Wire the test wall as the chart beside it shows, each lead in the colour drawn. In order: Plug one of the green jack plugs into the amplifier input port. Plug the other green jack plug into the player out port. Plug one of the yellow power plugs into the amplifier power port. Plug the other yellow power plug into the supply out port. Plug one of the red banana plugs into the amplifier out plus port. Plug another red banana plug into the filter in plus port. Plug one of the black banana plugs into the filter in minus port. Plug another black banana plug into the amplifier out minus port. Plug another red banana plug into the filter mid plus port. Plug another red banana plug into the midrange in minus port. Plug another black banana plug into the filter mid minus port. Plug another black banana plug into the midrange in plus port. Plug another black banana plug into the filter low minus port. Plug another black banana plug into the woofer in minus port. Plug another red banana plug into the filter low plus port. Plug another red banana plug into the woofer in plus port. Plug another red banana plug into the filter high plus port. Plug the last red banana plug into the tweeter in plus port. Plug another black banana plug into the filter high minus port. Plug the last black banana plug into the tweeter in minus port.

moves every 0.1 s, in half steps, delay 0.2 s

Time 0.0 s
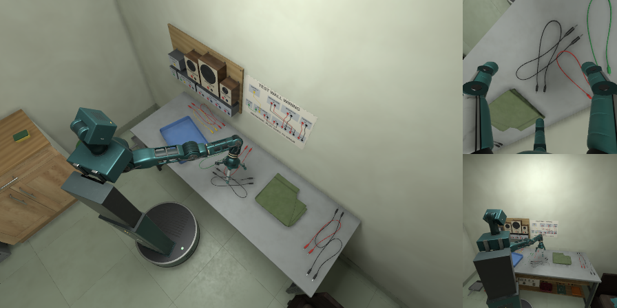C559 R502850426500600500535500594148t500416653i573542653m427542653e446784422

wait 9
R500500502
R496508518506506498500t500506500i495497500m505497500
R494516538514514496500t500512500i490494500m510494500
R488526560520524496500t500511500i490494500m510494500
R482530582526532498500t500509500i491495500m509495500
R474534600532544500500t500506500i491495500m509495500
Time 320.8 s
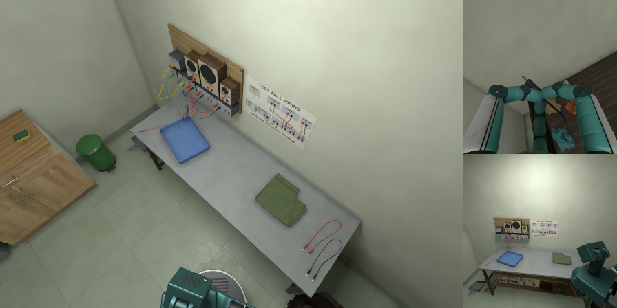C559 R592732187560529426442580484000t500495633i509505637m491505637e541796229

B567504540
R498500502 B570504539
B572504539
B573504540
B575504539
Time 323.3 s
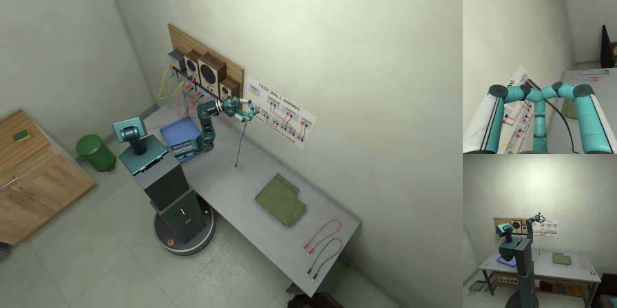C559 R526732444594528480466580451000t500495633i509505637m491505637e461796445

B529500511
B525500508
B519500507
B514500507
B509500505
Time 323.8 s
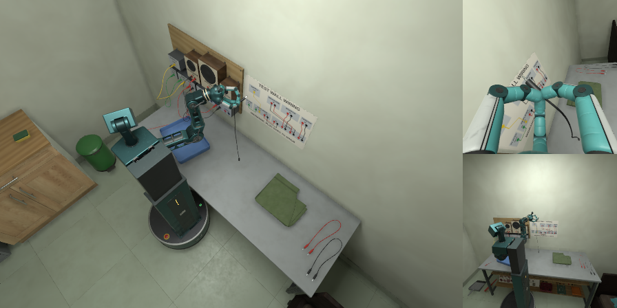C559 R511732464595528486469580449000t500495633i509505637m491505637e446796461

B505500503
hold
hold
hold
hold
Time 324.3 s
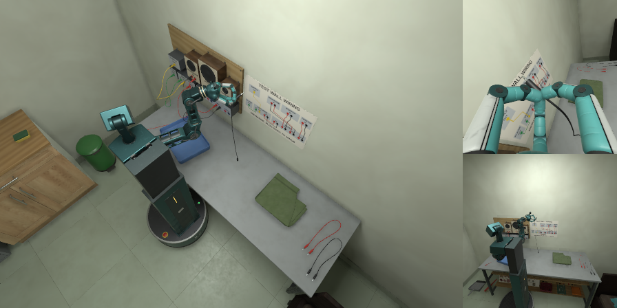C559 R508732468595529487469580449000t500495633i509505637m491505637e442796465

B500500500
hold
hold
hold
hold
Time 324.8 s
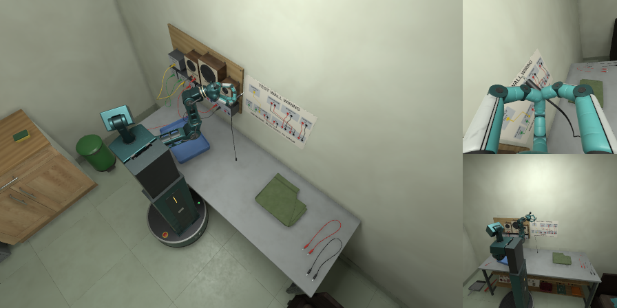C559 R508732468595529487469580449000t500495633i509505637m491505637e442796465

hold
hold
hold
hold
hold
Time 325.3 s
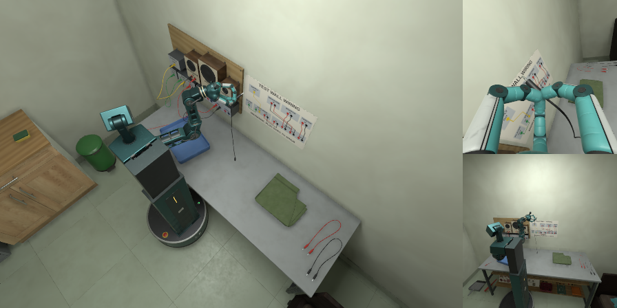C559 R508732468595529487469580449000t500495633i509505637m491505637e442796465

hold
R502512498498498502500
R504528494498496502500
R508546492498496502500
R508558494498494502500
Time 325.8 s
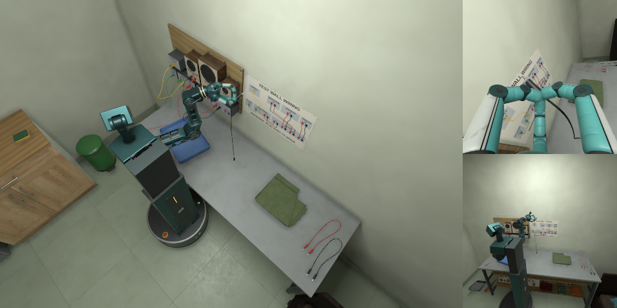C559 R508733468595529488469580448000t500495633i509505637m491505637e442796464

R504572502500494502500
R496582514502494502500
R482586540502494504500
R468580566500494508500
R456566588500492514500
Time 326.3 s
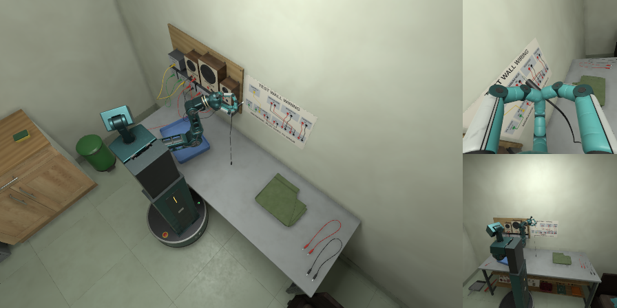C559 R509750469595530492471579446000t500495633i509505637m491505637e443812461

R448554596498492516500
R442556594496492516500
R440562588496492516500
R440570580496492514500
R438576572496490514500
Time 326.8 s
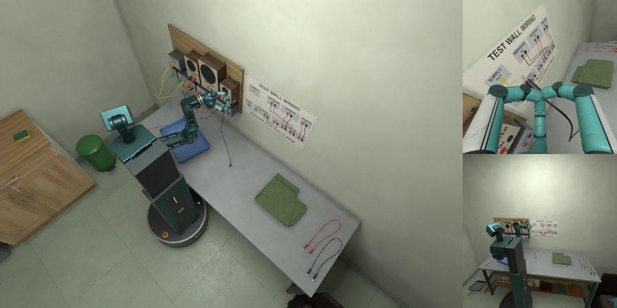C559 R497768490592540499466575443000t500495633i509505637m491505637e432824477

R438582566496488512500
R436586562496486510500
R436586558494486510500
R438586558494486512500
R440586562496486512500
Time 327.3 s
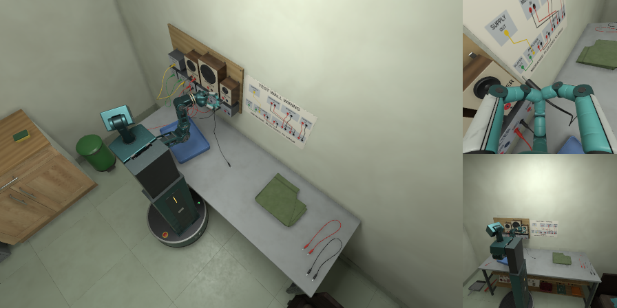C559 R480789510586550506464569437000t500495633i509505637m491505637e416837487

R442586566496484512500
R438584564496484512500
R434584560496486514500
R428584550494488514500
R426584542492490512500
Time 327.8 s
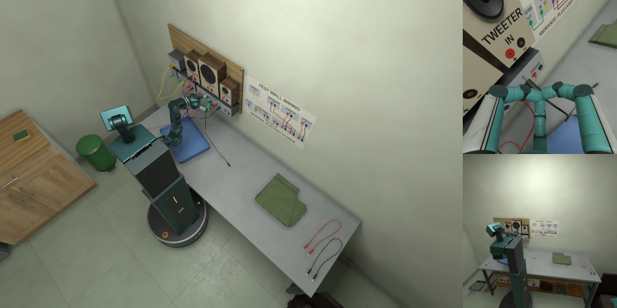C559 R464812527579559515467562429000t500495633i509505637m491505637e401852488

R442576542492492510500
R468562548492494508500
R500536546
R522512538498498502500
R520500520
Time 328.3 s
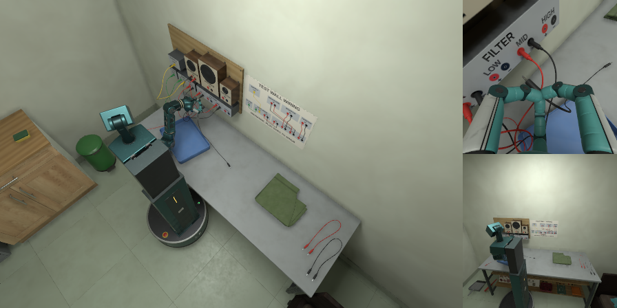C559 R448833539572567517467554423000t500495633i509505637m491505637e387861486

R508498506
hold
hold
R506500508
R514500516500498500500
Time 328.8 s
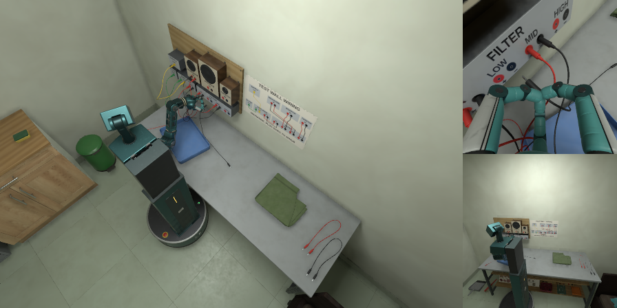C559 R451835545571568517467553422000t500495633i509505637m491505637e389859487

R518500520
R518500520
R516500518
R512500514
R510498512
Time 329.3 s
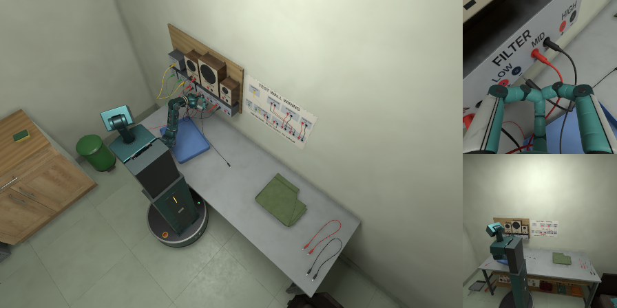C559 R454835548571568517468553421000t500495633i509505637m491505637e390857488

R508498510
R508500508
R508500506
R504500504
hold
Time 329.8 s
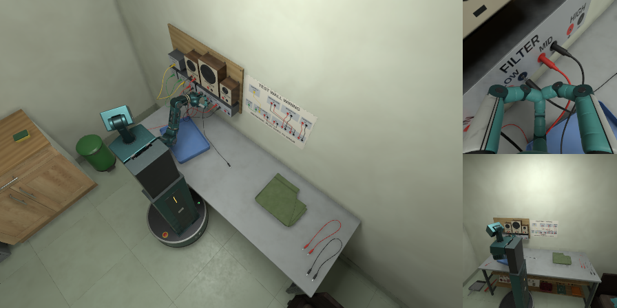C559 R457835552571568517468553422000t500495633i509505637m491505637e392855490

hold
hold
R504496506
R506494510
R510496516
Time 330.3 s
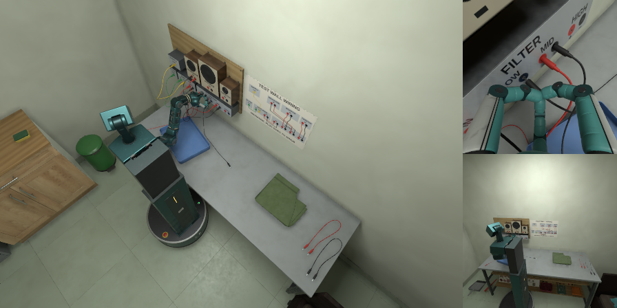C559 R458835552571568518468553421000t500495633i509505637m491505637e392855490

R516500518
R516500518
R516500518
R516502516t500513489
Ri475486474
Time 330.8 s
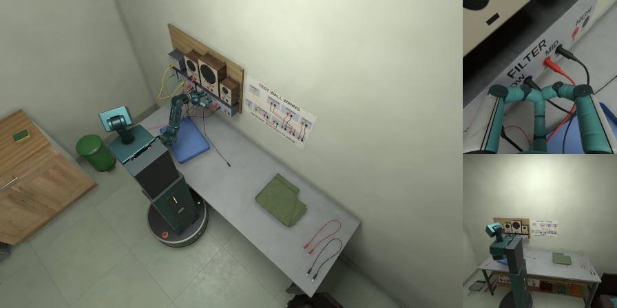C559 R459834554571569517468553421000t500496633i509505637m491505637e393853491

hold
Rm525486475
hold
R506500508
R502500502
R498500498
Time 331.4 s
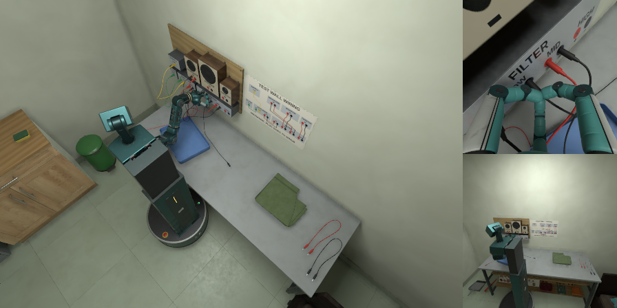C559 R459834555571568517468553421000t500496633i509505637m491505637e393853491

R496500496
hold
R496498496m525486474
Rt500514489
hold
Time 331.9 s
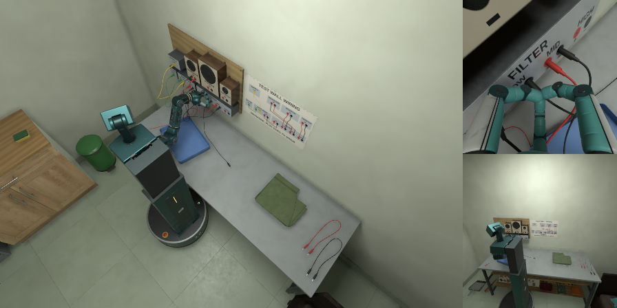C559 R459834555571568518468553422000t500496633i509505638m491505638e393854491

hold
R498498498t500509491i480488479m520488479
Rt500498498i492496491m508496491
R498496498t500488502i505503497m495503497
R494494498t500486503i508505499m492504499
R484484496i509505500m491505500
R476476494i505503501
R460460488m498501501
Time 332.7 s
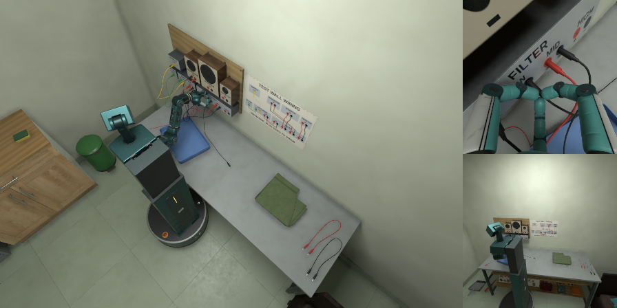C559 R459834554571568518468553422011t500486635i512507635m488507635e393853491

R448444478498500502500
R480448448496502508500m501499500
R528464416492504516500
R566482398488506522500
R580494396486506522500
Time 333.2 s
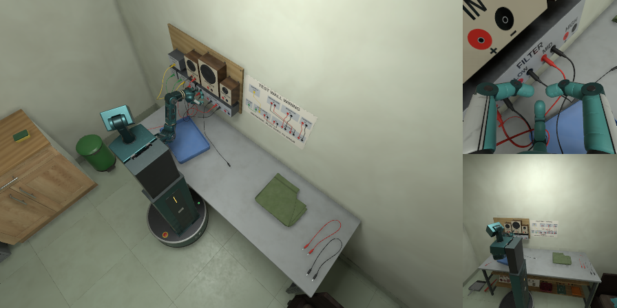C559 R450823549570570517467552421022t500481636i517510636m483510637e391850495

R580506398482506520500
R572514398478508520500
R564530400476508520500
R560550404474508520500
R552572414474508518500
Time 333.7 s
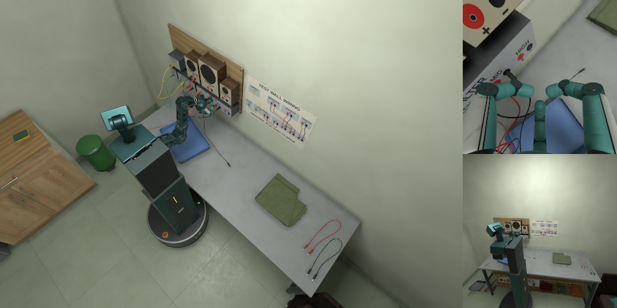C559 R469823521556583502455533417022t500481636i517510636m483510636e412842487

R542588424476508518500
R532602434476508516500
R526610444478508514500
R522614450478508514500
R520616452478506514500
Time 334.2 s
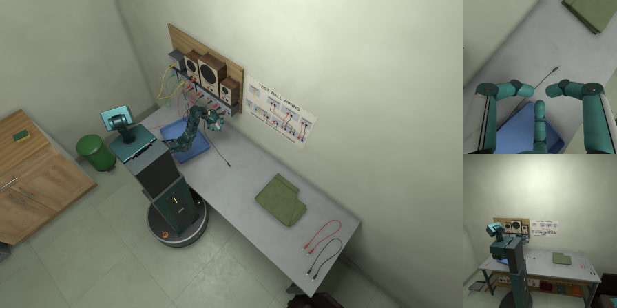C559 R481843498541589479445505416022t500481636i517510636m483510636e420848474

R520618452476504512500
R520616452476504512500
R520606452482502510500
R520596454488500508500
R518576460494500504500
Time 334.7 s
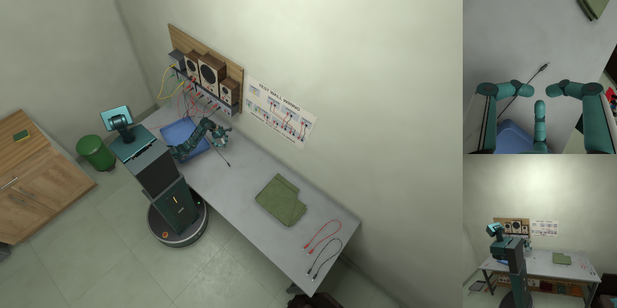C559 R487874485528586458442480421022t500481636i517510636m483510636e415859465

R514554470
R508530484
R502510494
hold
hold
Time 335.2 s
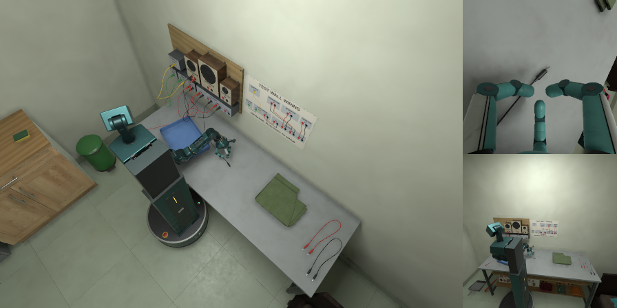C559 R491892475524585453442473423022t500481636i517510636m483510636e413863459

R502512494500498500500
R506526488500496500500
R506534484498494500500
R508534484500494500500
R508534484500496500500
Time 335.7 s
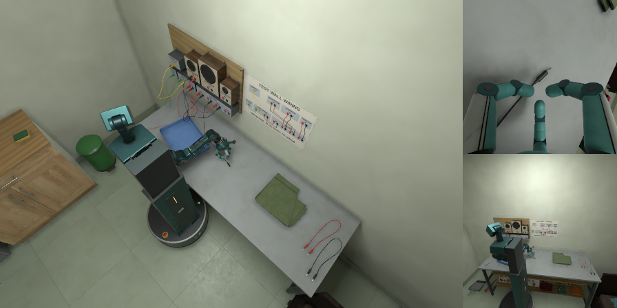C559 R491895474525585453443473422022t500481636i517510636m483510636e413864458

R508532482500496500500
R508526486
R506520490
R504514492
R502508496
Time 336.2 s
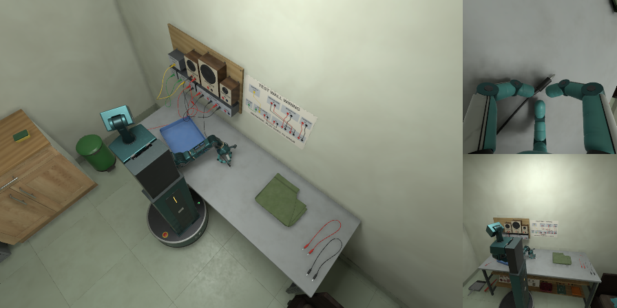C559 R494903470527585454446473420022t500481636i517510636m483510636e411866455

R500504498
hold
hold
R500500500t500503500i498499500m502499500
R500502500t500505500i496498500m504498500
Rm504498500
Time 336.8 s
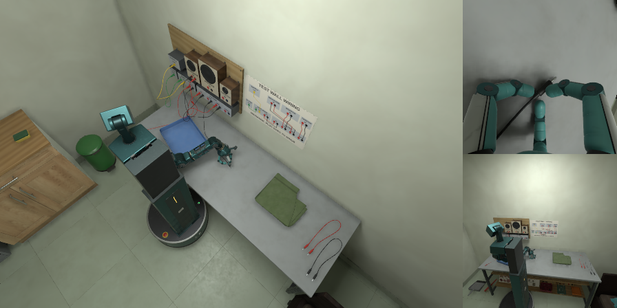C559 R494905469527585454446473420022t500481636i517510636m483510636e411867454

R500502500t500504500i496498500m504498500
R500504500t500504500i496498500m504498500
Rt500504500i496498500m504498500
Rt500504500i496498500m504498500
Rt500499500i501500500m504498500
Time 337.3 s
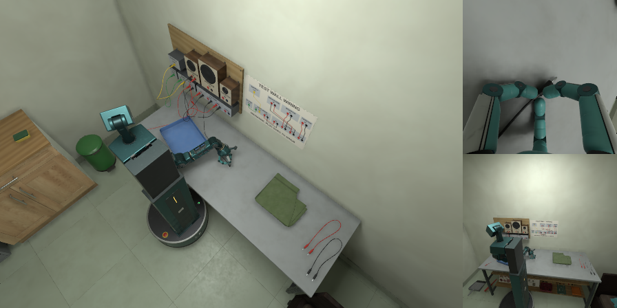C559 R494906469527585454446473420010t500487636i512507636m488507636e411867454

R500504498t500503497i496498497m504497496
hold
hold
Rt500504498m505497496
R500498498t500505497i498499500m506497495
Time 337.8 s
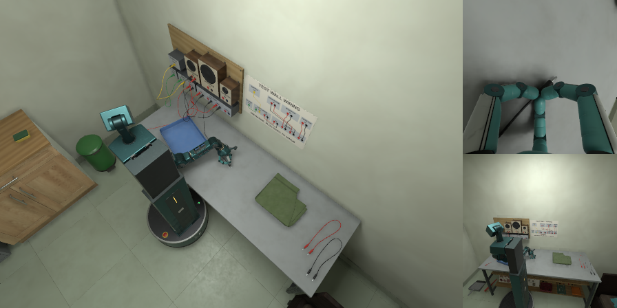C559 R494906469527585454446473420006t500489636i510506634m491505637e411867454

R500482498m506496495
R500458500t500506496i498499500m507495494
R498428504502498500500i497498499m508495493
R494408512506492500500t500506495m509494492
R484398530518478498500t500507495i494497496m510494493
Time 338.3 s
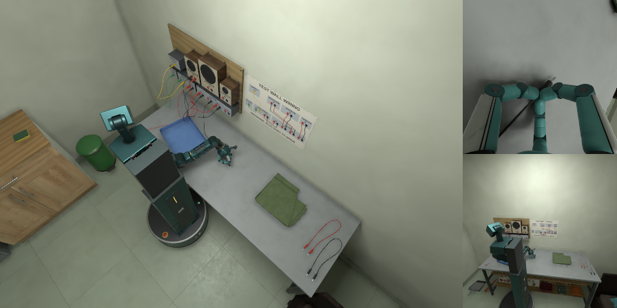C559 R494902469527585454446473420004t500489636i508505634m490506636e412866454

R470396550528462496500t500508495m510494492
R462394562534452494500i494497496m511494492
R458396566534448494500t500509494i494496496m512493491
R458398566532448494500i493496495m512493490
R458400566530448494500t500510493i492495494m513492489
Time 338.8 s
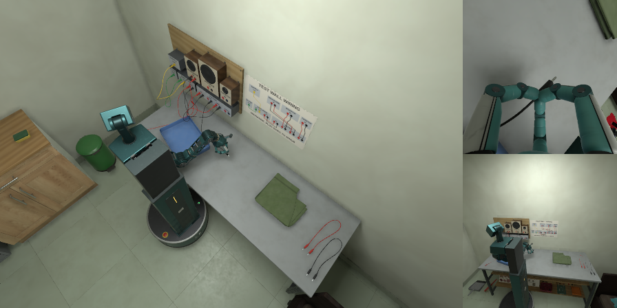C559 R489876479538590478468491406002t500490636i506503633m491505636e415864454

R458400566528448494500t500511493m514492489
R454402566528446494500t500511492i491495493m515492488
R450404568528446494500
R446406566526446492500t500513491i490494491m516491486
R442408568526446492500t500513490i489494491m517490485
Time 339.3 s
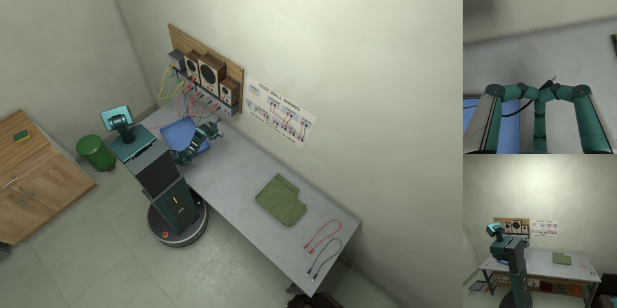C559 R477849498544587523516518403001t500490637i505503633m491505637e422858454

R440410570526446492500
R438414572528446492500t500514490i488493490m518490484
R436416572528446490500t500515489i487493489m519489483
R436418572526444490500
R440420572526444492500t500516487i486492487m520488481
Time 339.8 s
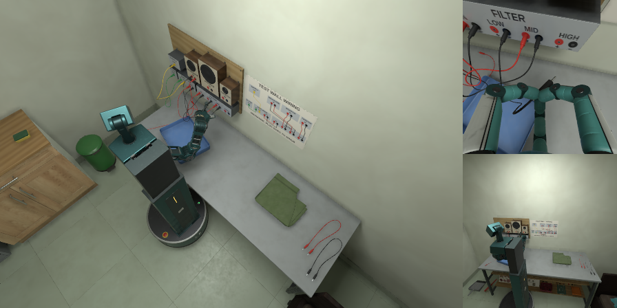C559 R462825517530574560560534428001t500490637i505503633m491505637e429848458

R466434574522454494500t500517487i485491486m521488480
R494448576518466494500
R518472564510480496500t500516487i486492487m520488481
R528490544
R520500522502500500500t500518485i484491484m522487478
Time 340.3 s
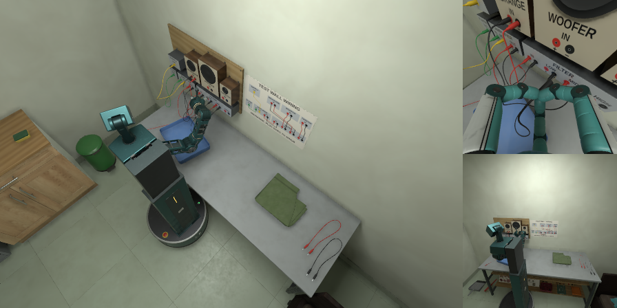C559 R450806537504558582586539468000t500490637i505503634m491505638e432835468

R508500506t500517486i484491485m522488479
Rt500515488i487492488m519489482
hold
R502500500
R508500508
